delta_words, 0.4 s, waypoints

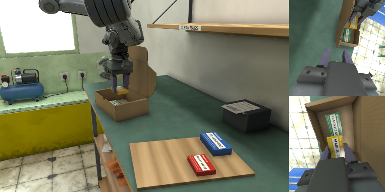R -107 274 896, -6 99 9, 85 1 52, 44. L -135 168 1128, 23 82 -53, -85 -9 -52, 41. Base. Camera 378, 0 32 95, 100 1 0

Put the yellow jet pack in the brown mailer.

R left 28 up 1 away 47 ccw 1 close 3 L right 0
